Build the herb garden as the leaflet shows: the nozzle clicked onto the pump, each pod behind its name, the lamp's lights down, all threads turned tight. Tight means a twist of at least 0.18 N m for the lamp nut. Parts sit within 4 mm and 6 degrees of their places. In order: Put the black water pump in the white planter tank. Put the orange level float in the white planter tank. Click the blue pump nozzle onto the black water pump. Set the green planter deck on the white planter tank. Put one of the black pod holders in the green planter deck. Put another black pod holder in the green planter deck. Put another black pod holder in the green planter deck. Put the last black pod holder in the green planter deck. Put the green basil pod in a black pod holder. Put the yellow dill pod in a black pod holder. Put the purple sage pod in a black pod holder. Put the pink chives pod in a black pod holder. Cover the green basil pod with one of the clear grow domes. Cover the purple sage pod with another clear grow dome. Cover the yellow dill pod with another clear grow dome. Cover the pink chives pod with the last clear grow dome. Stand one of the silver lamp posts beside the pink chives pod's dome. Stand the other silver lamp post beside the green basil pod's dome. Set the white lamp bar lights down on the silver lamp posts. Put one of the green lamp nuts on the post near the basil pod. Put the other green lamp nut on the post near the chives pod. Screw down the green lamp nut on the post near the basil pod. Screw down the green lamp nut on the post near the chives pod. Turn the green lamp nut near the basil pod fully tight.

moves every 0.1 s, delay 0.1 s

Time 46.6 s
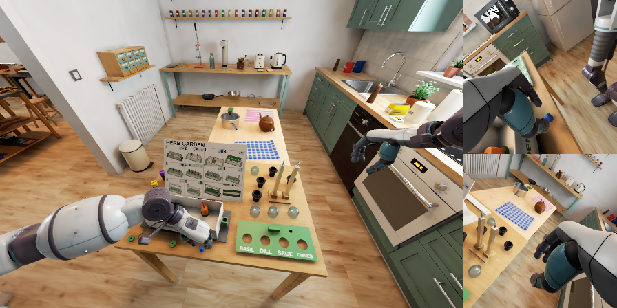C541 R618593344499600500493500600035t521530653i534585655m509586654e674543216 L472664306500600501401499517018t521468653i523415655m509446593e349596263

R500500500
hold
hold
hold
L500506500
L500512500
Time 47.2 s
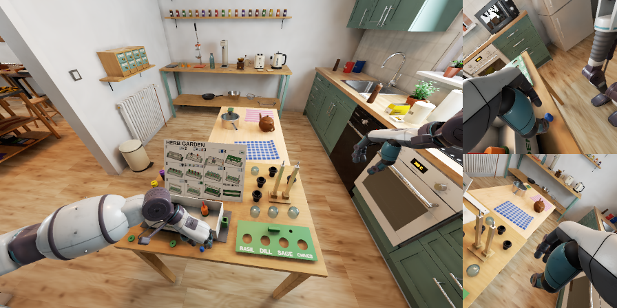C541 R619593344500600500493500600035t521530653i534585655m509586654e674543216 L472664306500600501401499517018t521468653i523415655m509446593e349596263

L500516500
L500516500
L500516500
L500513500
L500507500
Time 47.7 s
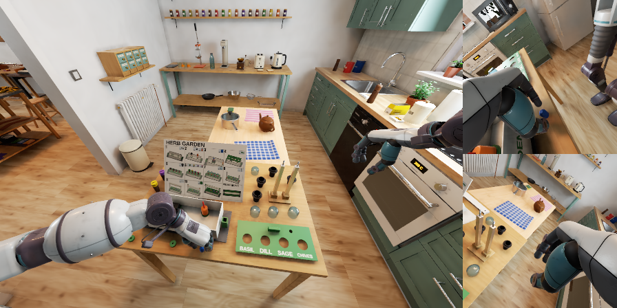C541 R619593344500600500493500600035t521530653i534585655m509586654e674543216 L472671306499600501401499517018t521468653i523415655m509446593e350599262

L500502500
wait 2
Lt500495500i500504500
Lt500494500i501505500
Lt500494500i501505500
Lt500495500i501505500
